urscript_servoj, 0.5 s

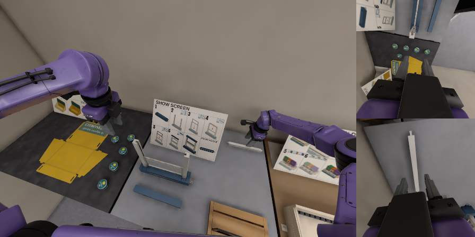R joints 93 45 49 64 99 66 -92, 575 -393 82, 0 7 -100, -99 13 1, 46. L joints 130 64 74 123 -24 -125 -1, 393 241 411, 2 7 -100, -97 22 -1, 36. Torso joints 835. Base. Camera 129 5 769, 66 4 -75, 6 -100 0
servoj([1.6313, 0.7940, 0.8468, 1.1219, 1.7227, 1.1481, -1.6000]) # right
rq_move(129) # right
servoj([2.2710, 1.1142, 1.2865, 2.1498, -0.4236, -2.1753, -0.0215]) # left
rq_move(158) # left
set_torso([0.835])
set_base([0.000, 0.000, 0.0000])

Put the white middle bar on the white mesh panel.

servoj([1.5663, 0.7814, 0.8689, 1.0780, 1.7559, 1.0927, -1.5318]) # right
servoj([2.3373, 1.4125, 1.2249, 2.0453, -0.3874, -2.4721, -0.1971]) # left
set_base([0.000, 0.000, 0.0003])
